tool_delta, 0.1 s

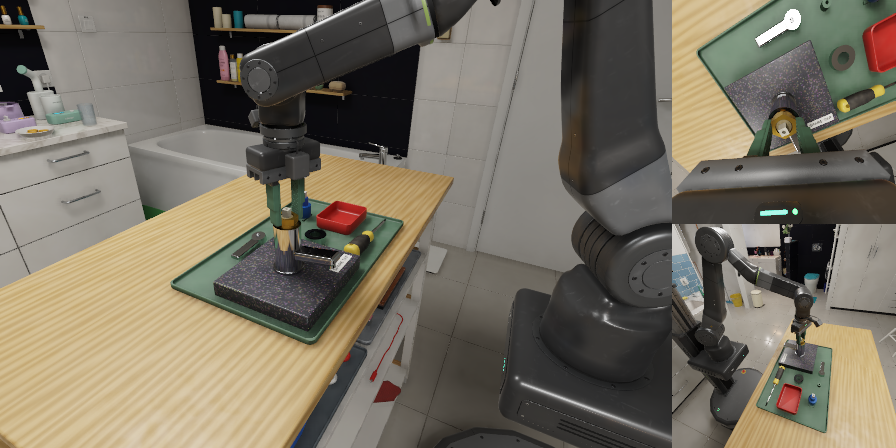R -76 278 559, 0 100 0, 75 0 67, 33. Base. Camera 419, 1 47 88, 100 -3 0

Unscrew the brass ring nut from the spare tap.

R501500500500500446514 B500500500
